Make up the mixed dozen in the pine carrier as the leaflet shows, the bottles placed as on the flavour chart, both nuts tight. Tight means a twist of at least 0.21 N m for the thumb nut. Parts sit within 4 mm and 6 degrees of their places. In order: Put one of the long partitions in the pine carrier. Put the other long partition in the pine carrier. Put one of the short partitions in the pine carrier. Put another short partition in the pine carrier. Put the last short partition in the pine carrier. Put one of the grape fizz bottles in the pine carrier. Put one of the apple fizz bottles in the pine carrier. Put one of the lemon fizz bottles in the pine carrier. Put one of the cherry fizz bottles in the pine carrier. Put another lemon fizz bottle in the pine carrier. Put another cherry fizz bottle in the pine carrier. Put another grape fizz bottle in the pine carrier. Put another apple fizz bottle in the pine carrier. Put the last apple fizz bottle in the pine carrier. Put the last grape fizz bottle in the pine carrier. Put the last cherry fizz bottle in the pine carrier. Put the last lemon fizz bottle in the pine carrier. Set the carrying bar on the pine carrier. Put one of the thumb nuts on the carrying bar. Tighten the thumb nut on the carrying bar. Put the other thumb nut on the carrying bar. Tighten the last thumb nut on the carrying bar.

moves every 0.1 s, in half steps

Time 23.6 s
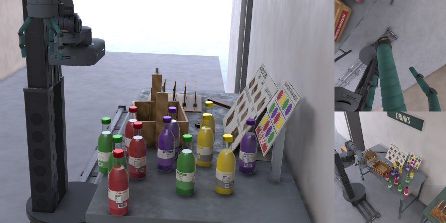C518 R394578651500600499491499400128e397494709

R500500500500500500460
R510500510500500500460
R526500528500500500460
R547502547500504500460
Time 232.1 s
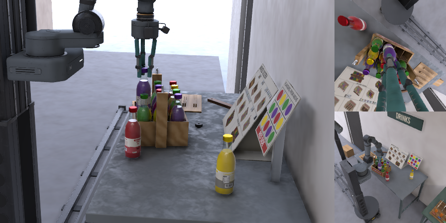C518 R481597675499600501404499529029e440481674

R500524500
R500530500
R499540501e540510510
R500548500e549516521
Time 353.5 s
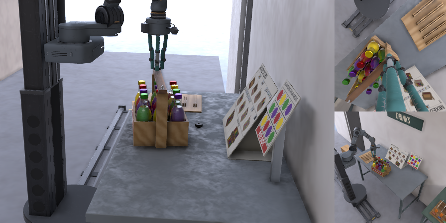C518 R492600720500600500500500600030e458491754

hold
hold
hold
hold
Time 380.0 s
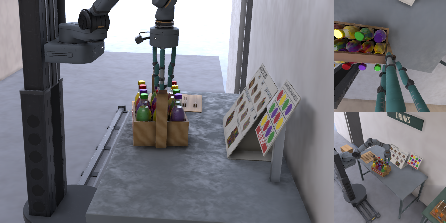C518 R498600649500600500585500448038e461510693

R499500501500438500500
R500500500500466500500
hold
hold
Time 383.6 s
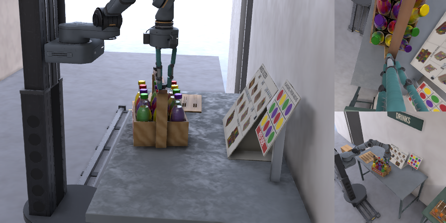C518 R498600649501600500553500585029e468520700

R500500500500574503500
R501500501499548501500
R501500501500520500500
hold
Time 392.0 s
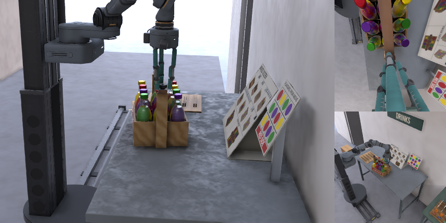C518 R498600649500600500572500569038e469521701

R500500500500444500500
R499500499500420500500
R500500500499404499500
R500500500500398500500
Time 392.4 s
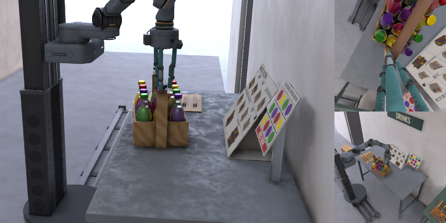C518 R498600649500600500516500599038e468518700

R500500500500396500500
R499500499501394499500
R499500501501394499500
R500498500501394499500
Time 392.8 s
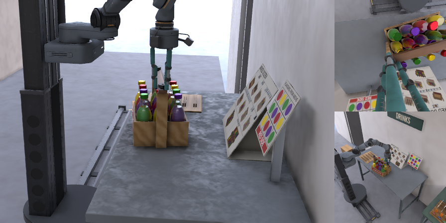C518 R498600649500600500440500580038e467516699

R500500500500396500500
R500500500500396500500
R500500500501394499500
R500500500501394499500
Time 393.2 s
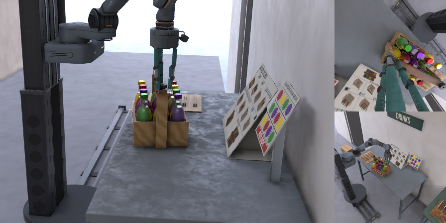C518 R498600649500600500401500511038e466514698

R500500500501394499500
R500500500500396500500
R500500500500396500500
R500500500501394499500
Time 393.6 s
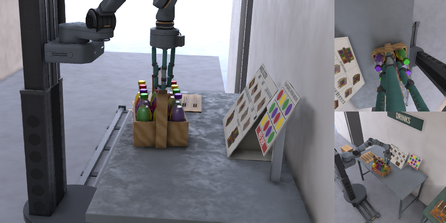C518 R498600649500600500423499436038e465512696

R499500499501394499500
R499500499500394500500
R500500500500396500500
R501500501501394499500
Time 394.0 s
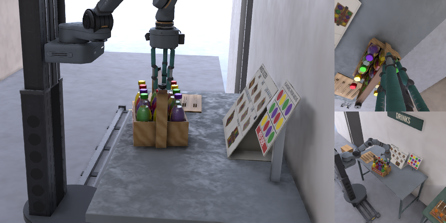C518 R498600649500600499494499400038e463511695

R500500500501394499500
R499500499500396500500
R499500501500402500500
R500500503500416500500
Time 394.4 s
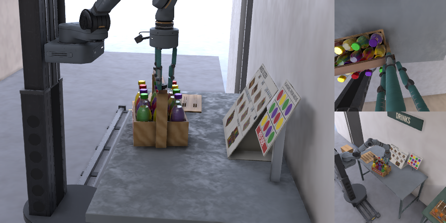C518 R497600649500600499565500424038e462510693

R500500500500436500500
R500500500500466500500
hold
hold
R500500500500500500484
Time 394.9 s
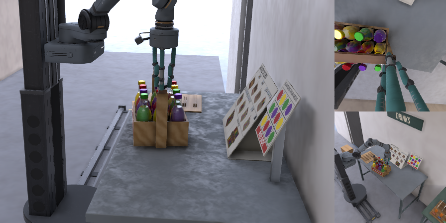C518 R498600649500600499580500440038e461510693

hold
hold
hold
hold
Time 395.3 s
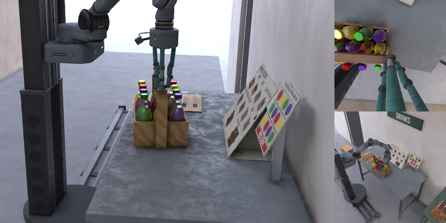C518 R497600649500600499580500440030e461510693

hold
R501500501500506500500
R501500501500528500490
R501500501500554500500
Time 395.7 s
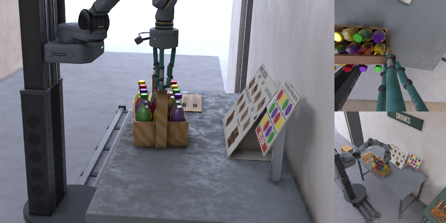C518 R497600649500600499577499437029e461510693

R501500501500574500500
R501500501500588500500e512504508
R501500501500596500500
R501500501500598500500
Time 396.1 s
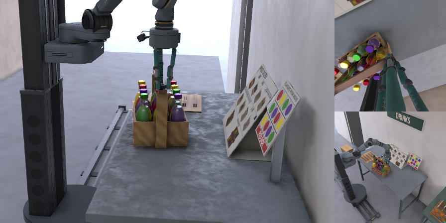C518 R497600649500600499528499404029e463511695

R501500501500598500500
R503500500500598500500
R503500500500598500500
R503500500500598500500
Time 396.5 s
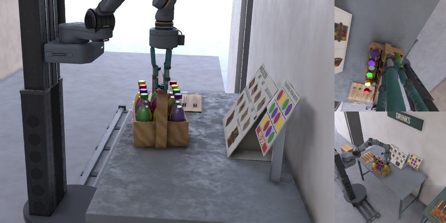C518 R497600649500600500447500415029e464512696

R503500500500600500500
R501500499500598500500
R501500499500598500500
R501500499500600500500
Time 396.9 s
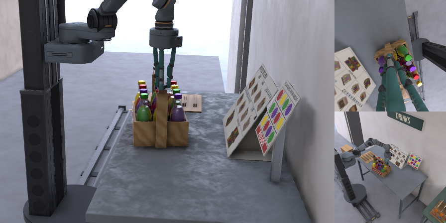C518 R497600649500600500403500476029e466513697

R501500499500598500500
R501500499500598500500
R501500499501598501500
R500500500501600501500
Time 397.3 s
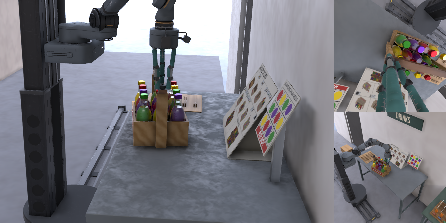C518 R498600649500600500413500549029e467515698

R500500500500600500500
R500500500500596500500
R500500500500586500500
R500500500500574500500
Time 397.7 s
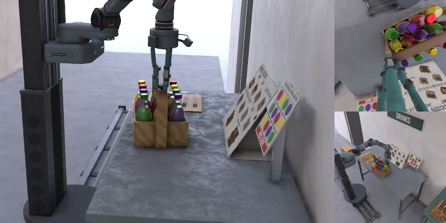C518 R498600649500600500467500595029e467517699

R500500500500558500500
R500500500500542500500
R500500500500522500500
hold
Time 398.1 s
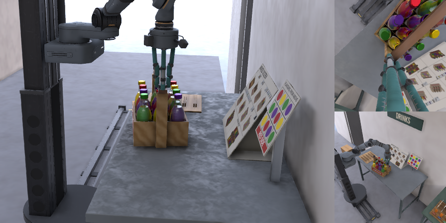C518 R498601649501600500500500600029e468517700

hold
R500500500501518501500
R500500500501536501500
R500500500500540500500
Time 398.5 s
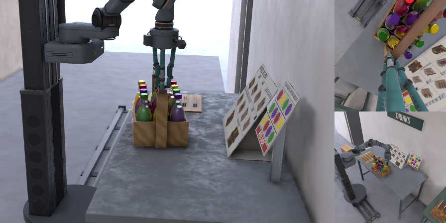C518 R498601649500600500513500599029e468518700

R500500500500540500500
R500500500500540500500e503512506
R500500500500538500500
R501500501500524500500
